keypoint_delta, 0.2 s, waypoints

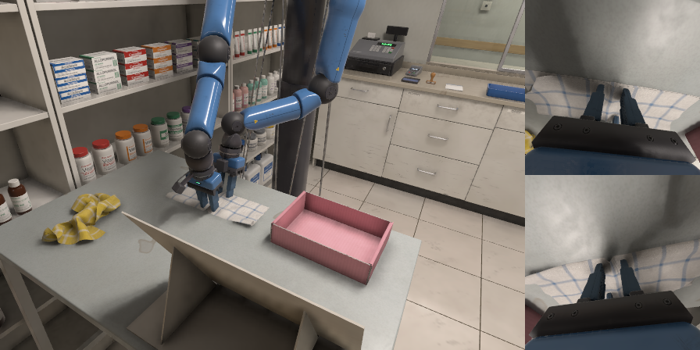R -136 603 857, 10 98 17, -88 0 48, 29. L -98 603 930, -12 97 -21, 88 0 -48, 31. Base. Camera 1439, 2 50 87, 100 -4 0

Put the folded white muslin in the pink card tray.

R499504502497500502506500497 L499502498495501505507501499 B500499500
